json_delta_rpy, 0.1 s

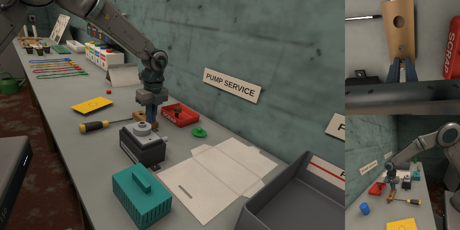R 587 148 37, 0 0 -100, 95 31 0, 9. Base. Camera 403 -480 400, 35 82 -46, 93 -35 10

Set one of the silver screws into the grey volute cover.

{"arm": {"position": {"x": -1.4, "y": -5.2, "z": 13.1}, "rotation": {"roll": 0.0, "pitch": -0.1, "yaw": 0.2}, "grip": 0.00}}
